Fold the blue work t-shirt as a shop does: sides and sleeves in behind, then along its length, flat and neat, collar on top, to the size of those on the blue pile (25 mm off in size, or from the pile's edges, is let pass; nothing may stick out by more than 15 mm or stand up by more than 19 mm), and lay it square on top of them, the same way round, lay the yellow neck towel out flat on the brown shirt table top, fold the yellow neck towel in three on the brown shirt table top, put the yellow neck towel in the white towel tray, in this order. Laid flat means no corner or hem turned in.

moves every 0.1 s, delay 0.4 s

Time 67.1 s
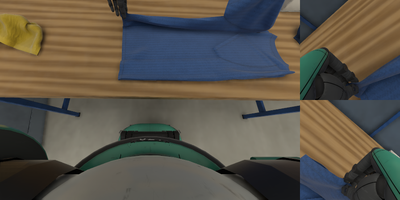C573 R598546355500600499499501600000t515537623i522549625m504547626r488547622l472549610e621535258 L474572364500600500500500400000t515462624i521449626m503453624r487453622l472451609e410502287 E500558

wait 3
R500502496 L500500499
R500505491 L500500497
R501508486 L500501495
R502511482 L500502494
R502514480 L500503494
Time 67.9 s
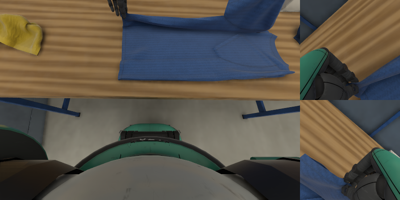C573 R598547354499600499499501600000t515537623i522549625m504547626r488547622l472549610e622535258 L474572364500600500500500400000t515462624i521449626m503453624r487453622l472451609e410502287 E500558

R502516478500500500500 L500503494
R502516478 L500503493
R502516478 L501504493
R501517478500501500500 L500504493
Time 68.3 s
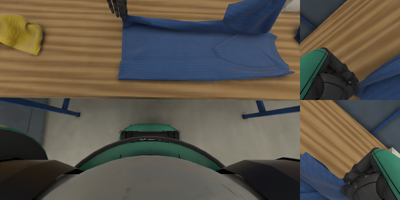C573 R599551348500600499499501600000t515537623i522549625m504547626r488547622l472549610e625533248 L474573362500600500500500400000t515462624i521449626m503453624r487453622l472451609e409502286 E500558

R500518478 L500504493
R500519479500500500500 L500504493
R501519479 L500504494
R501519480 L500505494
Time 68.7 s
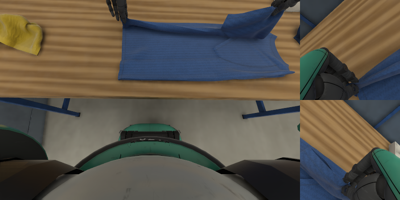C573 R600558339500600500500500600000t515537623i522549625m504547626r488547622l472549610e628524234 L475575360500600500500500400000t515462624i521449626m503453624r487453622l472451609e408502286 E500558

R501519480 L500505494
R501519481 L499506493
R500519481 L499506493
R500519483 L500506494
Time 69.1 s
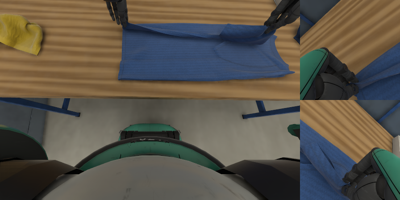C573 R600566330500600500500500600000t515537623i522549625m504547626r488547622l472549610e628514224 L475576357500600500500500400000t515462624i521449626m503453624r487453622l472451609e407502285 E500558

R500517485 L500505495
R500513488 L500504496
R500509491 L500503497
R500505495
